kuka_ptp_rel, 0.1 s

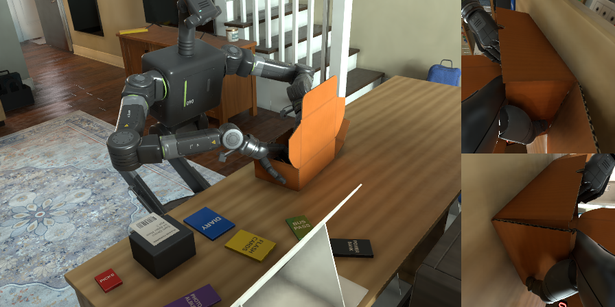R joints 88 47 -80 105 70 -37 -52, 609 -93 31, 73 4 -68, -11 99 -5, 17, tips 16 29 124, 21 62 125, 4 60 124, -12 59 122, -28 61 110. L joints 72 52 -64 119 49 -46 -30, 569 130 27, 71 8 -70, -12 99 -1, 0, tips 14 -37 124, 24 -48 125, 7 -49 124, -10 -43 56, -22 -42 51. Torso joints 141. Base. Camera 1282 -980 728, -63 61 -48, 72 69 -6

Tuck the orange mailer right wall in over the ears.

R: PTP_REL {A1 0.07, A2 0.39, A3 0.43, A4 -0.63, A5 4.08, A6 -0.32, A7 -1.30}
R: GRIP(0.0)
R: SET_thumb({thumb_x 0.8, thumb_y 8.8, thumb_z -4.0})
R: SET_index({index_x -1.0, index_y -4.2, index_z -2.0})
R: SET_middle({middle_x 0.0, middle_y -2.1, middle_z -1.0})
